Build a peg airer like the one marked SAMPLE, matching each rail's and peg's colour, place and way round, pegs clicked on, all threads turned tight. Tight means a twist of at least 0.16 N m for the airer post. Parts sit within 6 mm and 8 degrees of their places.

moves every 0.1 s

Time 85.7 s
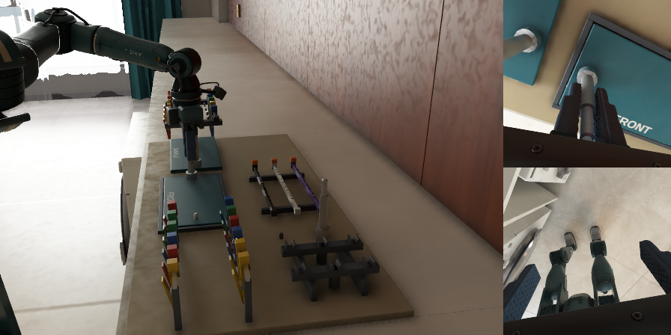C522 R410557333501600500442500419110e348515293 L464601520499600502533502406015e393529534

L501500501500553500500e500502500
L501500501500552500500
L501500501500552500500e498505501
L501500501500552500500
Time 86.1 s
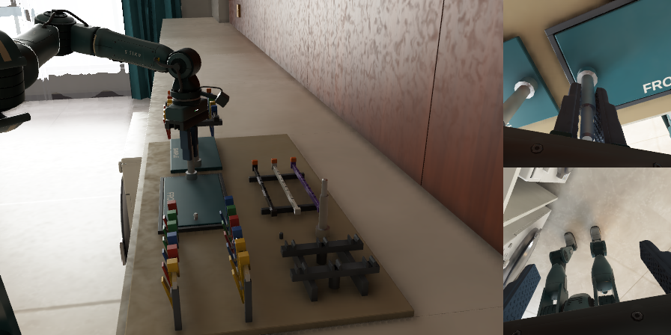C522 R410557333501600500442500419110e348515293 L464601520499600501448501414015e392530534

L501500500500552500500
L501500500500553500500e501502500
L501500501500553500500
L500500501500552500500e500502500
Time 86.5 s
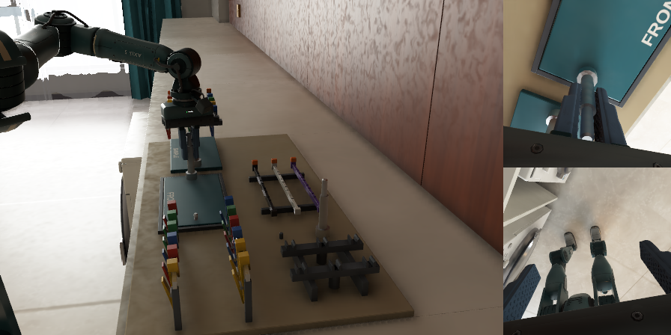C522 R410557333501600500442500419110e348515293 L464601520499600501403499476015e392530534

L500500501500552500500
L501500501500552500500e501502500
L501500501500552500500
L501500501500552500500e501502500
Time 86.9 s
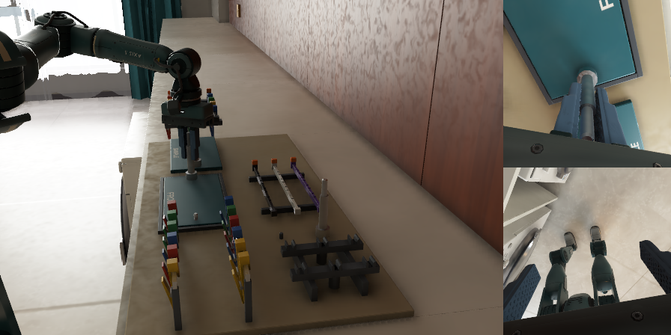C522 R410557333501600500442500419110e348515293 L464601520499600501414499551015e392530534

L501500501500552500500
L501499501500552500500e498505501
L500499501500552500500
L501499501500544500500
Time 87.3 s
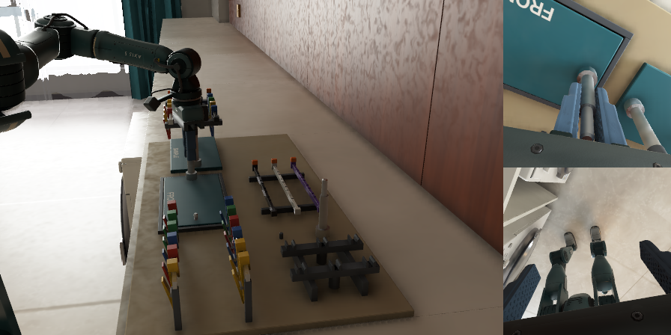C522 R410557333501600500442500419110e348514293 L464601520499600501473499596015e392532534

L501499501500533500500
L501499501500520500500
hold
L501499501500502500500
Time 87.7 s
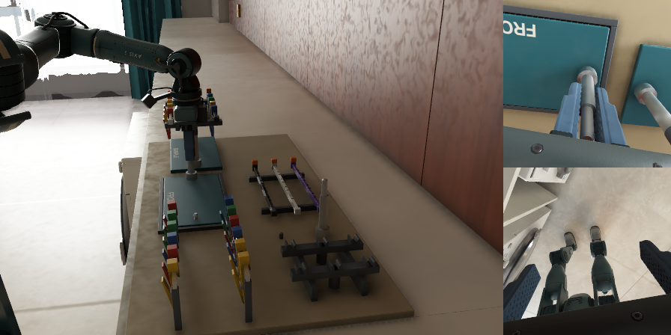C522 R410557333501600500442500419110e348515293 L464601520499600501497499600015e392531534

hold
hold
L500500500500500500500
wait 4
L500500500500499500510
L501500500500499500509
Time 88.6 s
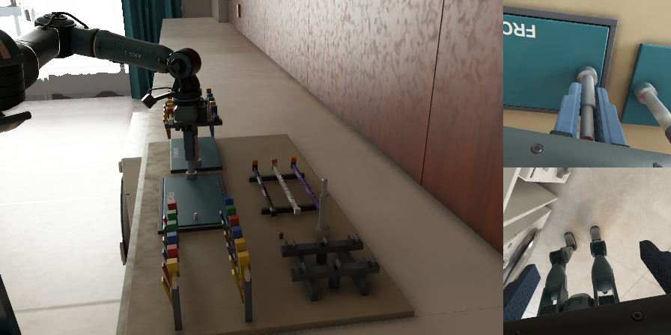C522 R410557333501600500442500419110e348515293 L464601520499600501497499600018e392531534

hold
L500500501
L499500501500493500500
L500500500500481500500
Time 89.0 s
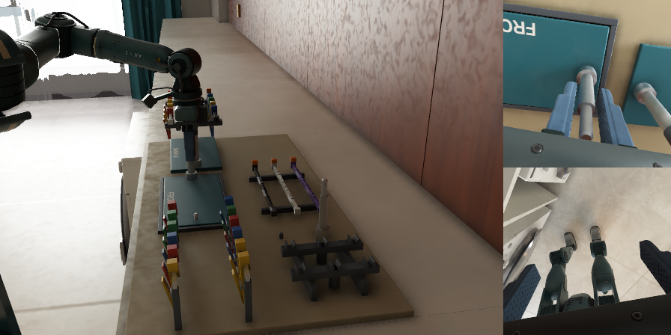C522 R410557333500600500442500419110e348515293 L464601521499600501493499600024e392531534

L500500499500467500500e500500500
L500500500500456500500
L500500500500450500500e500499500
L500500500500448500500
